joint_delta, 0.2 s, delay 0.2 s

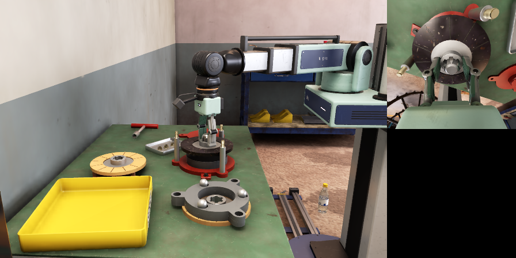R joints -35 90 81 81 0 -90 5, 560 354 82, 0 0 -100, 50 -87 0, 46. Torso joints 665. Base. Camera 545 1320 401, 6 -96 -28, -100 -6 0

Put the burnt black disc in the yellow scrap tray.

R500548501501500452500490 B500500500
